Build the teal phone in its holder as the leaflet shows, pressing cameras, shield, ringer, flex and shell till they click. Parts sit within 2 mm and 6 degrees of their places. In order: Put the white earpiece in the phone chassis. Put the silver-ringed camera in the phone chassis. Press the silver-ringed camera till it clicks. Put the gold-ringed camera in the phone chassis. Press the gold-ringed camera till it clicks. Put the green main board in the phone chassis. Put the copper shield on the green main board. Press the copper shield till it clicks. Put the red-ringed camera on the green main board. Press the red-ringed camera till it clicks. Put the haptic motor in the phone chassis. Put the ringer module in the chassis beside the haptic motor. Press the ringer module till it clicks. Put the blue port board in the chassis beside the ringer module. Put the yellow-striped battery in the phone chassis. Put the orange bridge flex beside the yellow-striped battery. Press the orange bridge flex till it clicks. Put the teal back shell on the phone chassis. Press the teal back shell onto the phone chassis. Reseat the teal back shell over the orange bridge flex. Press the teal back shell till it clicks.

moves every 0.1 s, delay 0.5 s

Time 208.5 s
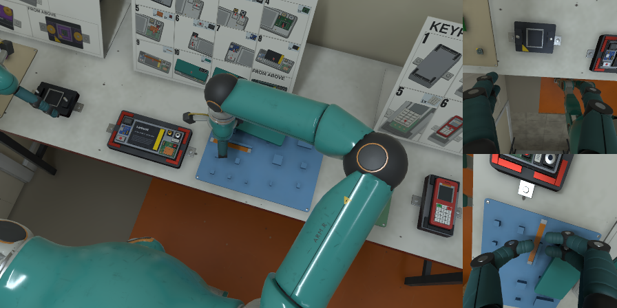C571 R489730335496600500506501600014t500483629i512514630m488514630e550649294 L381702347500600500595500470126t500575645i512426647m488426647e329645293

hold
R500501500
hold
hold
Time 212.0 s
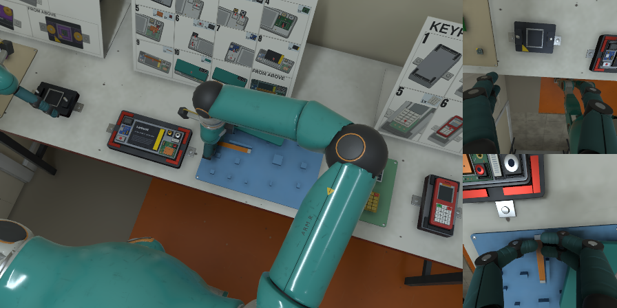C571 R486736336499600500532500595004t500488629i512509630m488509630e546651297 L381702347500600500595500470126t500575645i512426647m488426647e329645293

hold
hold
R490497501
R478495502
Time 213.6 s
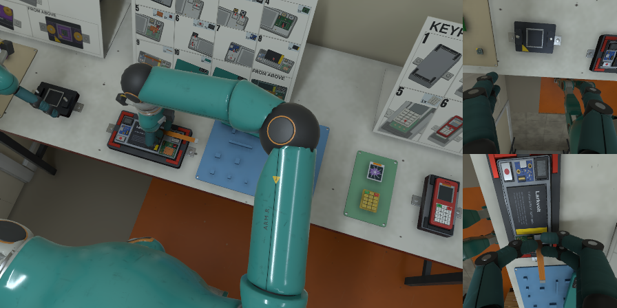C571 R450725339499600499532501595004t500488629i512509630m488509631e515648306 L381702347500600500595500470126t500575645i512426647m488426647e329645293

R495507501500501500500
R499505500
R500503500
hold
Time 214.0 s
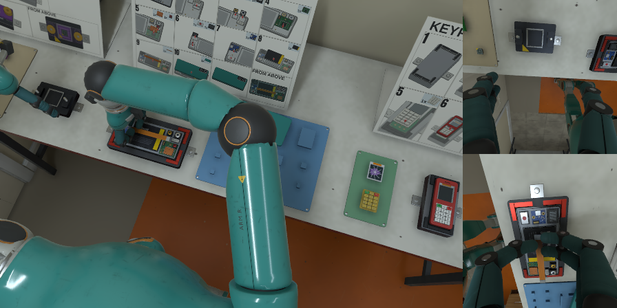C571 R435727340499600499532501595004t500488629i512509630m488509631e501651307 L381702347500600500595500470126t500575645i512426647m488426647e329645293

hold
hold
hold
R500502500
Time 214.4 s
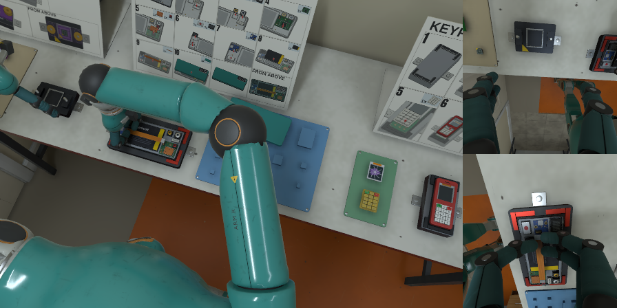C571 R434729340500600499533501594004t500488629i512509630m488509631e500653308 L381702347500600500595500470126t500575645i512426647m488426647e329645293

R500505501
R500506500500500499500
R500505500
R499503500
R500502500
R500501500
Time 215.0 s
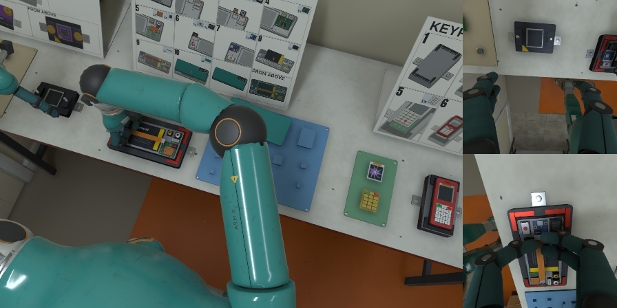C571 R434730340499600499533501594004t500488629i512509630m488509631e500654308 L381702347500600500595500470126t500575645i512426647m488426647e329645293

hold
hold
hold
hold
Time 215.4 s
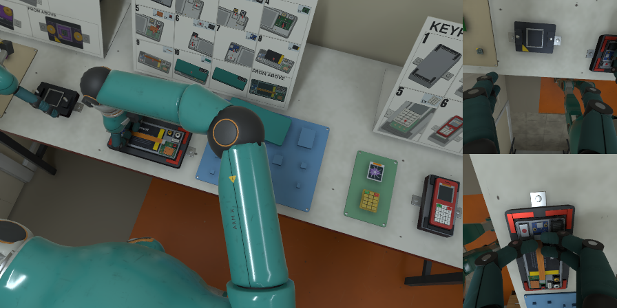C571 R434732340500600499533500594004t500488629i512509630m488509631e499655308 L381702347500600500595500470126t500575645i512426647m488426647e329645293

Rm500499499
Rt500500499i500501500m500502500
Rt500497500i500504500m500504500
Ri500505500m500505500
Rt500496500m500504500
Rt500497500
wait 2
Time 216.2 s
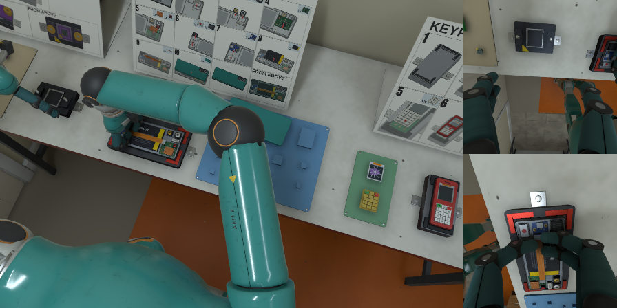C571 R434732340500600499533500594004t500488629i512509630m488509630e499655308 L381702347500600500595500470126t500575645i512426647m488426647e329645293

R500499500
R500497500t500500501
R500496500
R500496500t500501500
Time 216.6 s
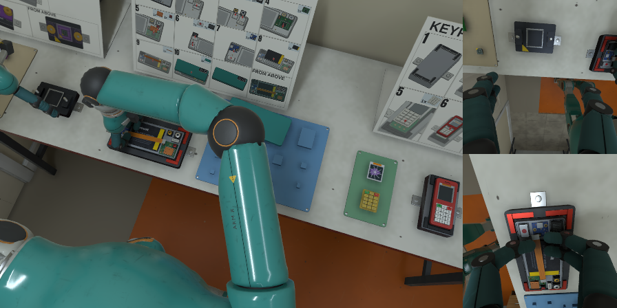C571 R434732340500600499533500594013t500484629i512514630m488514630e499655308 L381702347500600500595500470126t500575645i512426647m488426647e329645293

R503496500502500499500t500501500
R510495500504501499500t500501500
R515496499505500499500t500501500e513485497
R516498499505500498500
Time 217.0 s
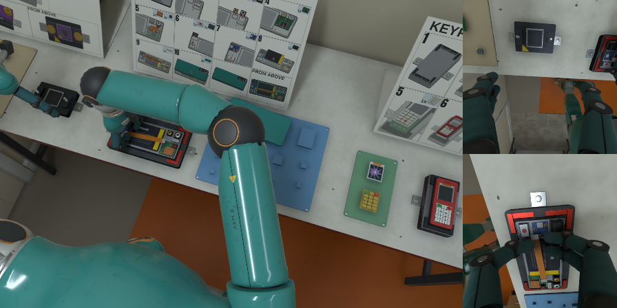C571 R434731340500600499533500594014t500484630i512514630m488514631e499654308 L381702347500600500595500470126t500575645i512426647m488426647e329645293

R516499499506500498500
R515500500506500498500
R511501500505500499500
R507502499504500499500
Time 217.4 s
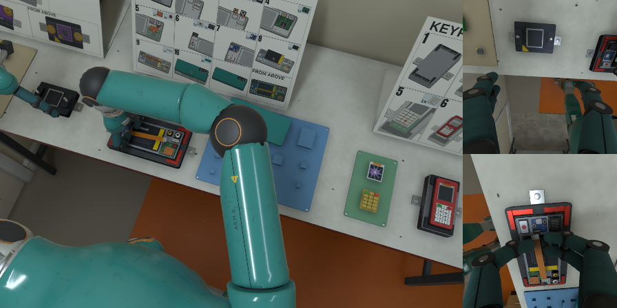C571 R437729340501600503534496594013t500485630i512514630m488514631e503650307 L381702347500600500595500470126t500575645i512426647m488426647e329645293

hold
hold
hold
Rt500500499
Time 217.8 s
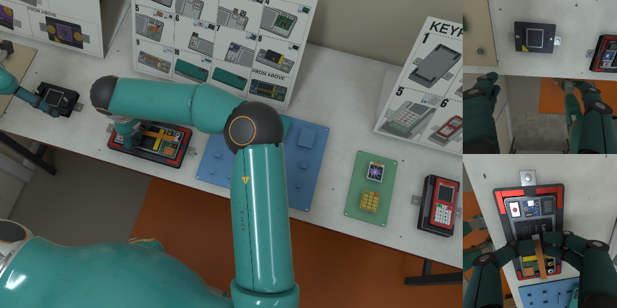C571 R444729340504599512533487594012t500485630i512514630m488514631e507646306 L381702347500600500595500470126t500575645i512426647m488426647e329645293

hold
hold
hold
hold
R501504501
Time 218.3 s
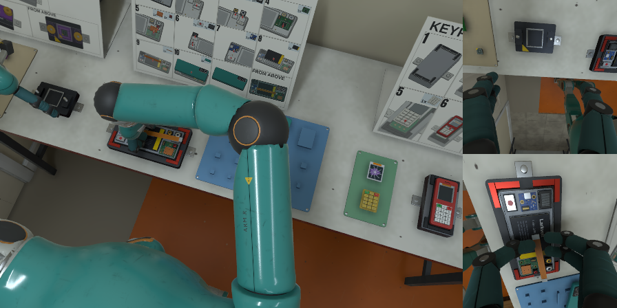C571 R445729340505599515533485593012t500485630i512514630m488514631e508645305 L381702347500600500595500470126t500575645i512426647m488426647e329645293

R501507501
R500508501t500500501
R500507501
R500507500
R500508500
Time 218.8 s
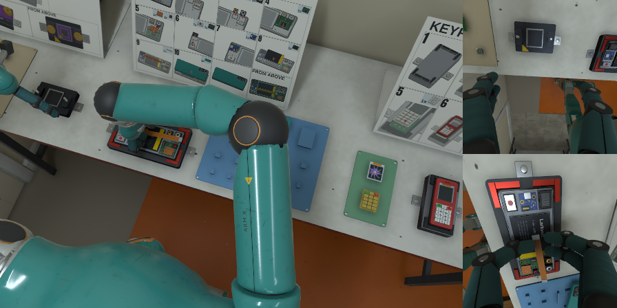C571 R445729340505599515533485593012t500485629i512514630m488514631e508646306 L381702347500600500595500470126t500575645i512426647m488426647e329645293

R500509500
R501510501t500498503
Rt500497503
Rt500496504
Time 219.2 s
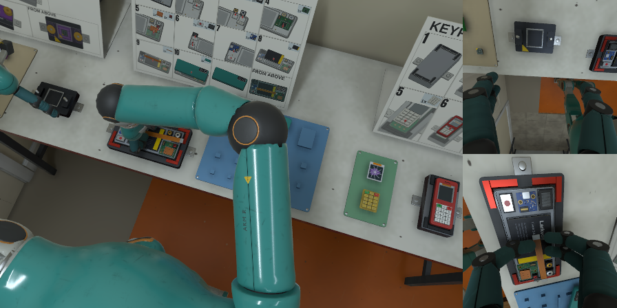C571 R445732340505599515533485593011t500486629i512514630m488514631e507647306 L381702347500600500595500470126t500575645i512426647m488426647e329645293

Rt500496505
R501509501t500495505
R501508501t500495506
R501505501t500494506
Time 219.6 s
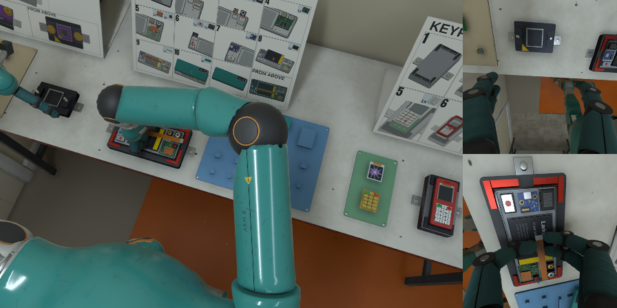C571 R445733340504599514533486593010t500487627i512514630m488514631e508648306 L381702347500600500595500470126t500575645i512426647m488426647e329645293

R501502501
R501499501t500494506
R500497500500500499500t500494506
R499498500497500501500
R498501500493499502500
